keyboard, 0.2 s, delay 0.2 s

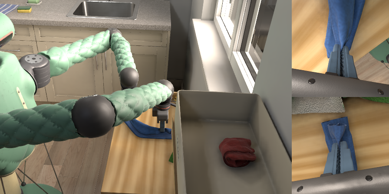R 97 885 1052, 3 100 0, -5 0 -100, 3. L -58 885 1153, 0 100 0, -87 0 -49, 3. Camera 933, 1 56 83, 100 -3 0

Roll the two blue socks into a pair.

R> f2 x3 L> f3 x3
